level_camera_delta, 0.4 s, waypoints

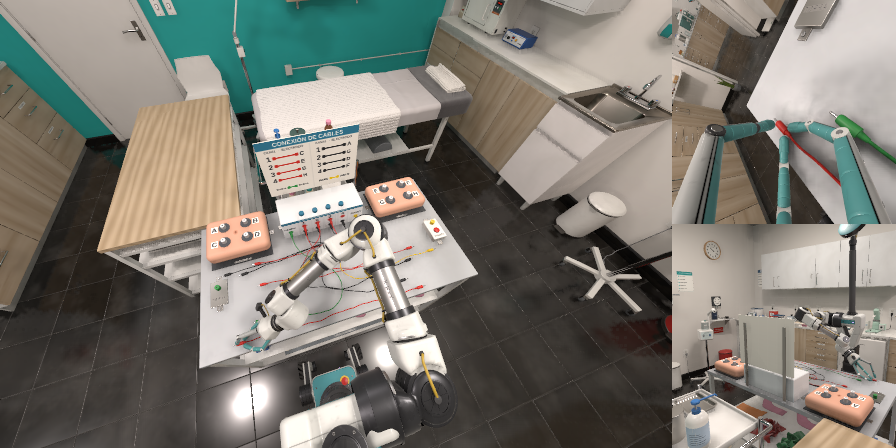R -350 957 90, -73 64 -22, 61 77 18, 20, tips 0 -22 199, 11 7 199, -12 7 199. Base. Camera 972, 0 84 55, 100 0 0

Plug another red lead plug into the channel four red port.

R500502500500500500496t500500500i497499501m503498501 B500500500
